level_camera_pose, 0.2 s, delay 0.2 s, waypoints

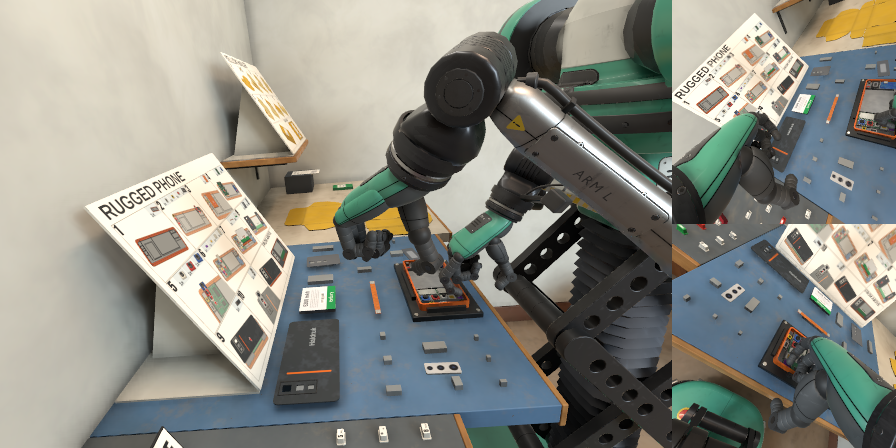R 216 326 541, 13 99 -1, -99 13 2, 35, tips 15 12 112, 15 81 112, 7 43 74, -10 40 66, -21 39 59. L 49 184 376, 11 99 11, 75 -1 -66, 36, tips 15 -12 112, 15 -82 113, 6 -44 74, -9 -40 66, -21 -39 60. Base. Camera 349, -3 32 95, 100 8 0
R554581385513599499401513502035t500500500i500500500m500500500r500500500l500500500 L512546344511599511575499434036t500500500i500500500m500500500r500500500l500500500 B500500500

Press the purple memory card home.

R554579386512599498401512502035i500502501l499500500 Lt500501501i500499500r500500499
